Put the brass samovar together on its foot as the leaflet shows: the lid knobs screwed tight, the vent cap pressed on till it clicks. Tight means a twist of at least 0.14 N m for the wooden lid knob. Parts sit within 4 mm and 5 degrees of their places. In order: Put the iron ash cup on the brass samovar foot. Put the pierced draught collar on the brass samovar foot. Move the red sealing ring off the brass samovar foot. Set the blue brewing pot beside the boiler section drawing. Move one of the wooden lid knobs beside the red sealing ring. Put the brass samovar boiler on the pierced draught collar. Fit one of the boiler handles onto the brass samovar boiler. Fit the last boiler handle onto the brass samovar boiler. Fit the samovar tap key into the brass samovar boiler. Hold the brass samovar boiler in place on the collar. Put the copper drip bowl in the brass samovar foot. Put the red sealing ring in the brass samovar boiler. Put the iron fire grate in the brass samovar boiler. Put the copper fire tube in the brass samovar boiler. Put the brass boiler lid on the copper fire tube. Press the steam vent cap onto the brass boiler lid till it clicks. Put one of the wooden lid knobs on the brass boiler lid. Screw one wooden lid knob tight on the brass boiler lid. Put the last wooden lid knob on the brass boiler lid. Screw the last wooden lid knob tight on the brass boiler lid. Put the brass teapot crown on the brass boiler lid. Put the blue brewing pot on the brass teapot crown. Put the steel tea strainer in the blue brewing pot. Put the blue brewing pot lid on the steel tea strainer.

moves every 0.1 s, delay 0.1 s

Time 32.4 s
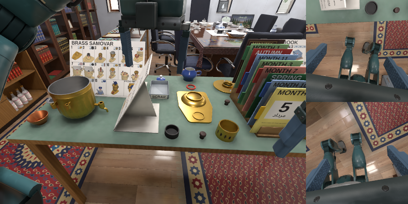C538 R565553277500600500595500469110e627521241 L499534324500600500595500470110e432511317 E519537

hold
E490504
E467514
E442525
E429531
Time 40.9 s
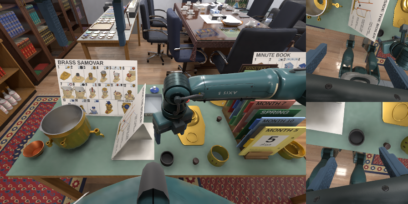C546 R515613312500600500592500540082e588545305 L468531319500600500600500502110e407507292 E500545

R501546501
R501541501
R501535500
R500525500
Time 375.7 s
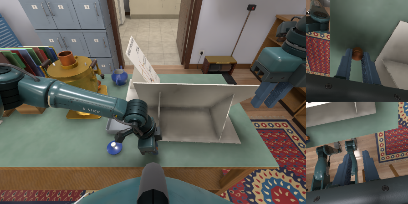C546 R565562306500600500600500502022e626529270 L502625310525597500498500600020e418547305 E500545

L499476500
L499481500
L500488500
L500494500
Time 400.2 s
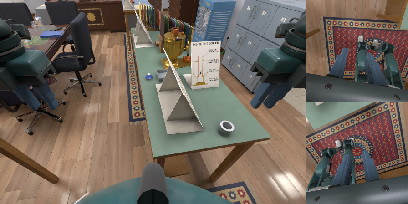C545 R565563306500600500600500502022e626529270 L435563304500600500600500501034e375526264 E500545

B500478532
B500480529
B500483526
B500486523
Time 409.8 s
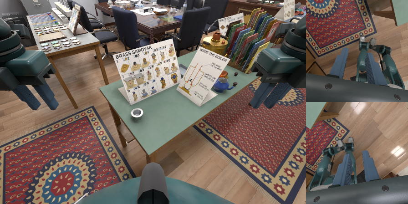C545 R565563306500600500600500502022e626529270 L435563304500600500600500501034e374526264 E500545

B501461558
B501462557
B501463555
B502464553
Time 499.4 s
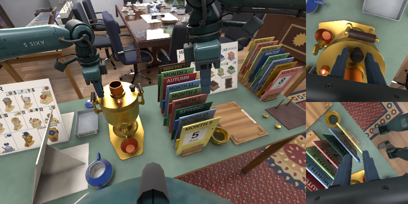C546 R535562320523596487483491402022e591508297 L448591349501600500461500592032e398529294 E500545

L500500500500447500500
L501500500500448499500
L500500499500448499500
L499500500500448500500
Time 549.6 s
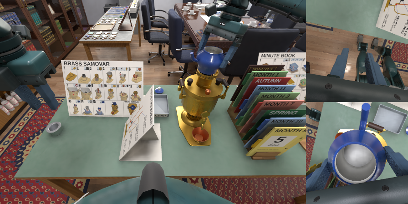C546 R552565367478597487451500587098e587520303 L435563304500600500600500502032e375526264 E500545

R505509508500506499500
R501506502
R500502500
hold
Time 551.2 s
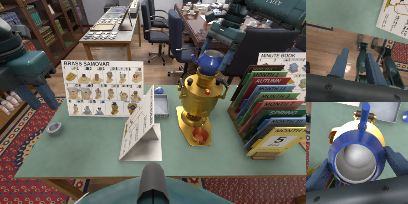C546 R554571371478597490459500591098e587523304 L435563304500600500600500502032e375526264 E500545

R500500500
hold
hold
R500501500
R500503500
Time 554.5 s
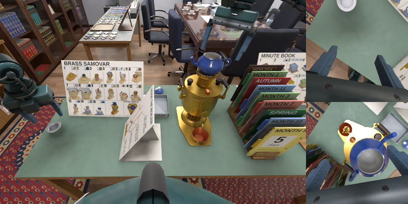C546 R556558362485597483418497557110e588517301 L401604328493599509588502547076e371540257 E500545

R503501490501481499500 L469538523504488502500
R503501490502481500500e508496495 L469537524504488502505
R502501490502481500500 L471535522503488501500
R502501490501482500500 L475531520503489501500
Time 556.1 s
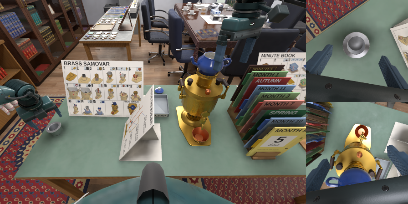C546 R560559345505599486415497447110e602517293 L378631344485598513569500572090e376547269 E500545

R502501491501481501500
R502501491500481501500
R502501491500481501500e506497494
R501501490501481500500e507498493
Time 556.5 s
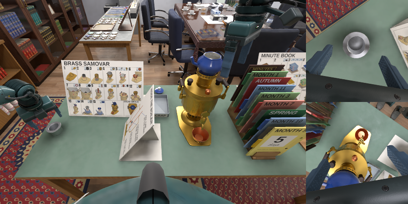C546 R561560341508599489431497428110e605517292 L378631344485598513569500572090e376547269 E500545

R501500490501482501500
R502501491500482501500
R502501491500481501500
R502502491500481500500
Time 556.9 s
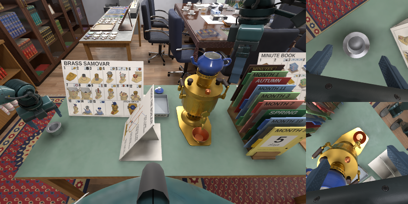C546 R562560337509599492454497411110e608517289 L378631344485598513569500572090e376547269 E500545

R501501490500481501500
R501501490500482501500
R501501491500482501500
R502501491499481501500
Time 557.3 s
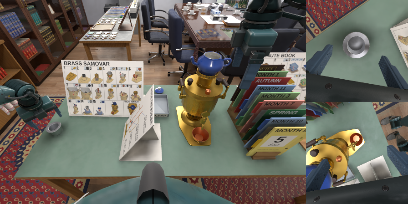C546 R562560333510599496480497402110e611519286 L378631344485598513569500572090e376547269 E500545

R502501491499481501500
R501501491500481501500
R501500490500482501500e506500493
R501500490499482501500e506499493
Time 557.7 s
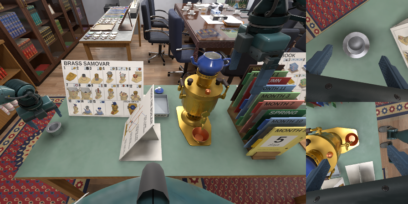C546 R563561329509600498509497400110e614520284 L378631344485598513569500572090e376547269 E500545

R501501490499481501500
R501502491499481501500
R501501491499481501500
R501500491499481502500
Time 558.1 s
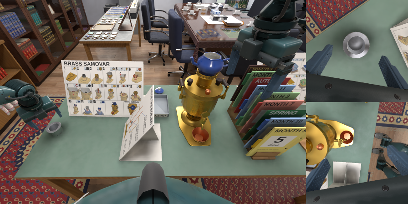C546 R563561325508600499539496408110e618522280 L378631344485598513569500572090e376547269 E500545

R501501490499481502500
R501501490500482501500
R501501490500482501500
R501501490499481501500
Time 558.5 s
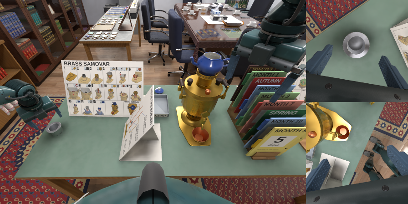C546 R564562321506600501561497421110e620523278 L378631344485598513569500572090e376547269 E500545

R501501490499481501500
R501501490499481501500
R501501490499482501500e505500492
R501501491499482501500
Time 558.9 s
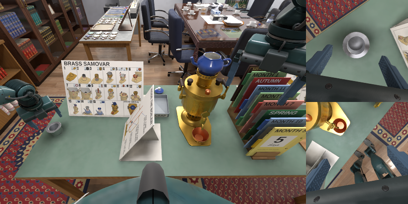C546 R564562317504600501580497441110e622525275 L378631344485598513569500572090e376547269 E500545

R501500491499481501500
R501501490499481501500
R501501490499481501500
R501501490499482501500
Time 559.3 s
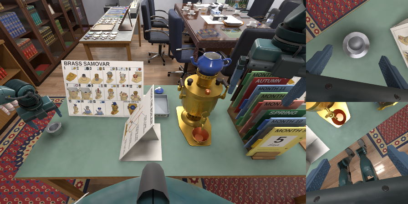C546 R565562312503600501594498465110e624526272 L378631344485598513569500572090e376547269 E500545

R501501490499482501500
R501501491499482502500
R501500492500485501500
R500500494500490501500
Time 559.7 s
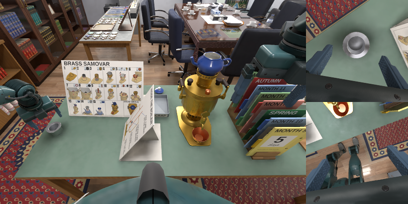C546 R565563308501600500600499492110e626527270 L378631344485598513569500572090e376547269 E500545

R500500497500495500500
hold
hold
hold
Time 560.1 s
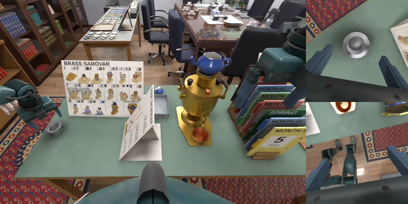C546 R566563307500600500600500502110e627528269 L378631344485598513569500572090e376547269 E500545

hold
L501500500
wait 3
L500504500
L499509500
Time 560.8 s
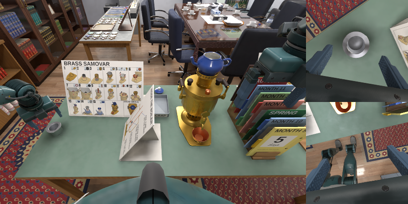C546 R566563307500600500600500502110e627528269 L379631344485598513569500573090e376547269 E500545

L497516500
L496521501
L497522502
L497520503
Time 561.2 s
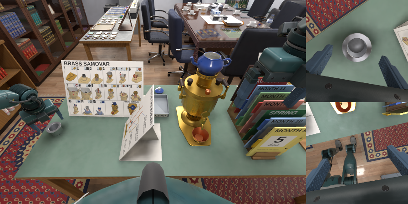C546 R566563307500600500600500502110e627528269 L377638344485598513569500573090e378551271 E500545

L498515502
L498510501
L500505501
hold
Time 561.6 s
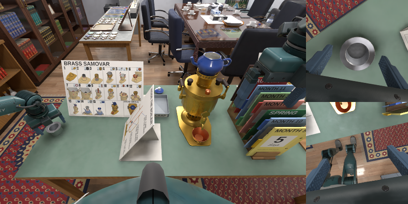C546 R566563307500600500600500502110e627528269 L377644345485598513569501573090e379553273 E500545

hold
hold
L499500500500500499460
L500500500500500499460
L500500499500500500460
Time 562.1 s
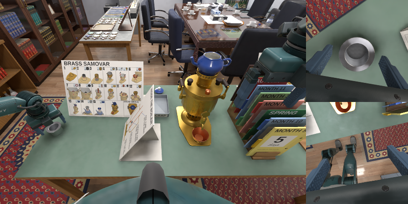C546 R566563307500600500600500502110e627528269 L377644345486598514569500572090e379553273 E500545

L500500500500500500460
L500500500500500500460
L500500500500500500490
L500500500500500500490
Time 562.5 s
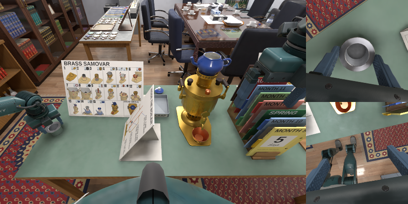C546 R566563307500600500600500502110e627528269 L376644345486598514569500573065e379553273 E500545

L500500500500500500490
L501498500
L501494500
L500487500
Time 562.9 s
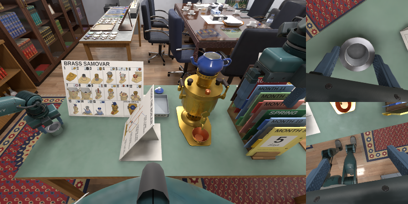C546 R566563307500600500600500502110e627528269 L377644345486598513569500572064e379553273 E500545

L500480500
L500476499
L500474499
L500478500
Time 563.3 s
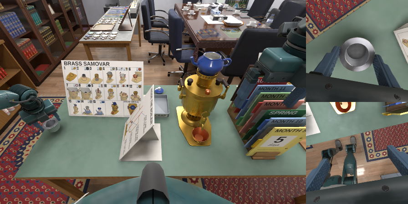C546 R566563307500600500600500502110e627528269 L377634345486598514569500572064e377549270 E500545

L500485500
L500492500
L500496500
hold
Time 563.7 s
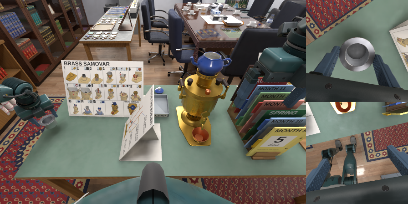C546 R566563307500600500600500502110e627528269 L377629345486598514569500572064e376548269 E500545

hold
L503494501500501500500
L506487503500503500500
L512475505500505500500
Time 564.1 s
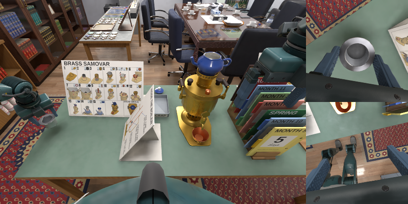C546 R566563307500600500600500502110e627528269 L378628345486598514570500572064e376547268 E500545

L517465507500507500500
L521457509500509501500e500483502
L523454510500510500500
R500500500 L524452510500510500500
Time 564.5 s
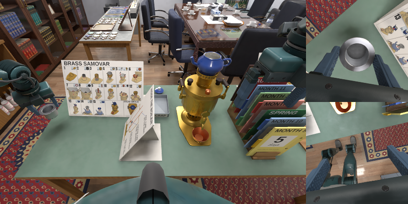C546 R566562307500600500600500502110e627528269 L385612348487598516578500563064e376542269 E500545

L524452509499509500500
L523452509499509500500
L524452510500510500500
L524452510500510500500
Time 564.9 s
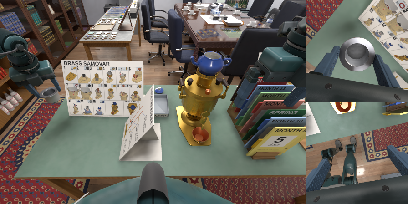C546 R566562307500600500600500502110e627528269 L395591353490598517586500552064e377536272 E500545

L524452510500510500500
L523453510500510500500
L524452510500510500500
L523452510500509501500e517477514
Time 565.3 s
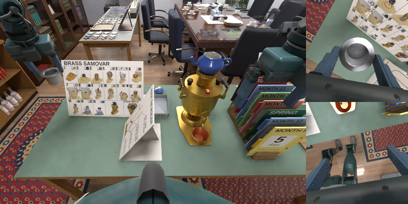C546 R566562307500600500600500502110e627528269 L405571357492598518593500538064e382529277 E500545

L524452509500509501500
L524452509500510500500
L523453510500510500500
L522456509500509500500
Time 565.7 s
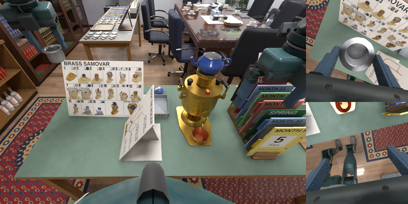C546 R566563307500600500600500502110e627528269 L416548362495598519597500522064e393518286 E500545

L520461508500508500500
L514472505500506500500
L509482503
L504492502500501500500
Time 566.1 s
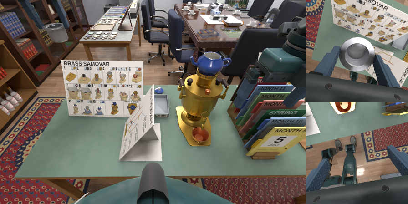C546 R566563307500600500600500502110e627528269 L423535364497598520599500514064e401512290 E500545

hold
hold
hold
B500500497
B500500490
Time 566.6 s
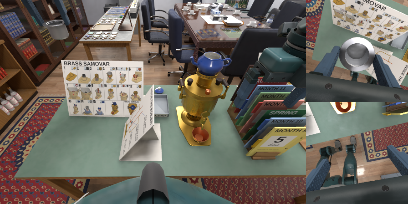C546 R566563307500600500600500502110e627528269 L423534365497598520599500513064e401511290 E500545

L500500500 B499501480
B498502469
B498503459
B498504449
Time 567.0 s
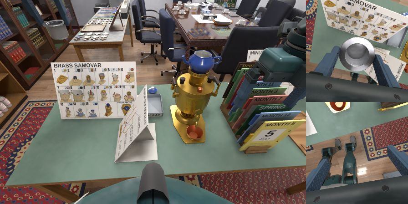C546 R566563307500600500600500502110e627528269 L423534365497598519599500513064e401511290 E500545

B498505441
B497505434
B497505428
B497506424
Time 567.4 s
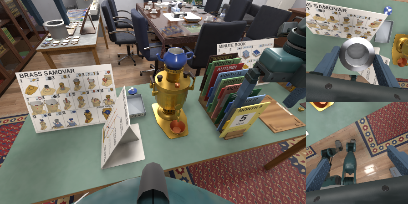C546 R566563307500600500600500502110e626528272 L423534365497598519599500513064e400511287 E500545

B497506421
B497506419
B497506420
B496506421
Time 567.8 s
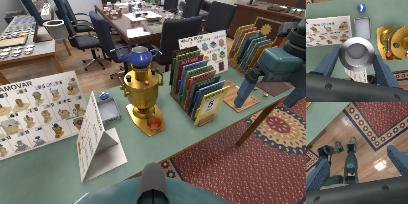C546 R566563307500600500600500502110e625528273 L423534365497598519599500513064e400511287 E500545

B496506424
L500500500501501500500 B497506428
L500500500 B498505435
L499500500500500500500 B498504442
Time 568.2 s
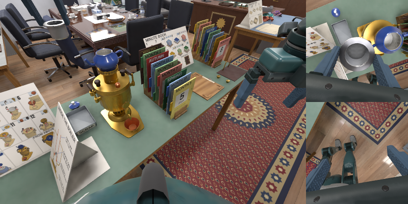C546 R566563307500600501600500502110e627528269 L423534365497598520599500513064e401512290 E500545

B498504450
B498503459
B499502469
B499501480
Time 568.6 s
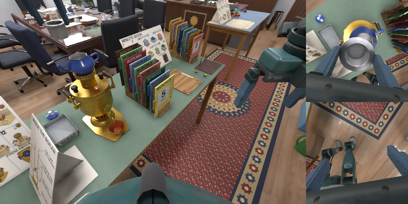C546 R566563307500600501600500502110e626528270 L423534365497598520599501513064e401511289 E500545

B499501490
hold
hold
hold
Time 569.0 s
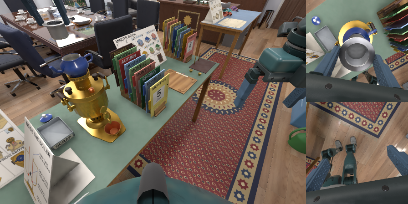C546 R566563307500600500600500502110e627528269 L423534365497598520599501513064e401511290 E500545

hold
hold
L500500500
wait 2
L501507500
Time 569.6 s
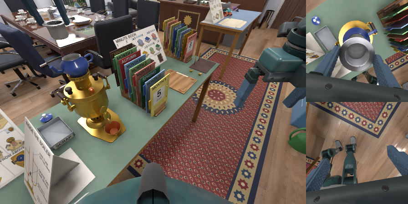C546 R566563307500600500600500502110e627528269 L423534365497598520599500513064e401511290 E500545

L501515501
L501526502
L502534503500501500500
L502530502
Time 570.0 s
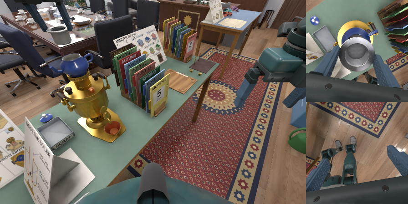C546 R566563307500600500600500502110e627528269 L423540365497598520599501513064e399514290 E500545

L501520501
L500509500
hold
hold
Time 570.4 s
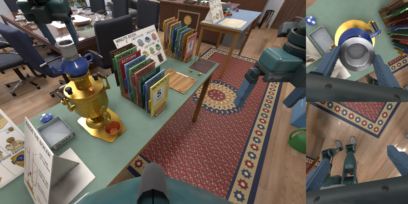C546 R566563307500600500600500502110e627528269 L424550366497598520599501512064e397519290 E500545

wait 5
L499501500
L499502500
L499504500
L499504500
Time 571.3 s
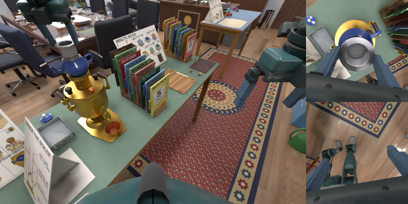C546 R566563307500600500600500502110e627528269 L424550366497598520599501512064e397519290 E500545

L499503500
L500503499
L500504499
L500505500
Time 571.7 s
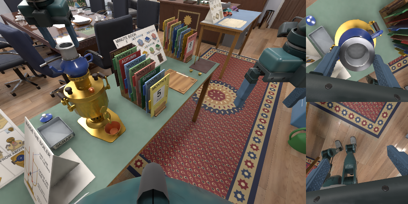C546 R566563307500600500600500502110e627528269 L423552365497598520599501512064e396520289 E500545

L500504501
L500503500
L500502500
hold
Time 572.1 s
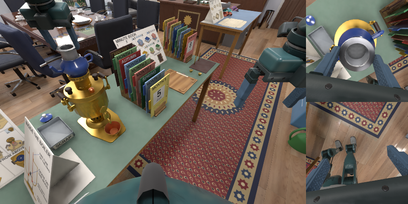C546 R566563307500600500600500502110e627528269 L423554365497598520599501512064e395521289 E500545

hold
hold
L501505500
L501510500
L500514500
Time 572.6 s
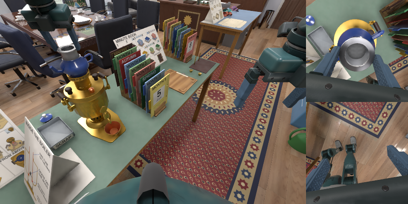C546 R566563307500600500600500502110e627528269 L424555366497598520599501512064e395521289 E500545

L500514499
L500512500
L499510500
L499507500
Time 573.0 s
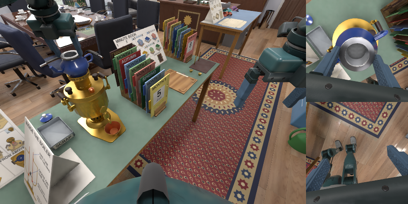C546 R566563307500600500600500502110e627528269 L424561366497598520599501512064e394523289 E500545

L500505500
hold
hold
L500501500500500500500
